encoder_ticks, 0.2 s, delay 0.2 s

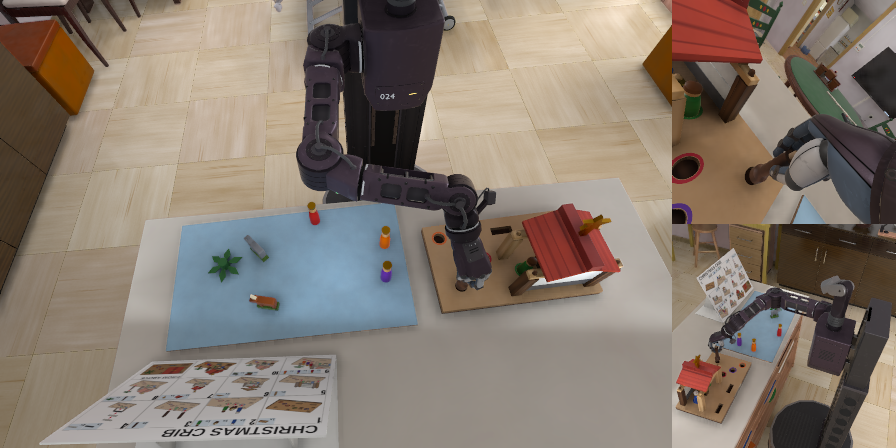R joints 88 12 -92 87 55 -68 65, 564 89 845, 0 2 -100, 96 29 1, 10, tips 12 28 104, 20 49 105, 5 52 105, -8 36 48, -17 33 44. Torso joints 536. Base. Camera 831 -161 1597, -48 -3 -87, 7 99 -7
3045,2185,1004,3036,2669,1269,2790,10,12,28,104,20,49,105,5,52,105,-8,36,48,-17,33,44,536,0,0,2048

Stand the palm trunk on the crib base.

3031,2188,1002,3040,2655,1279,2799,0,14,42,99,18,43,103,5,45,102,-8,35,48,-17,34,44,536,0,0,2048
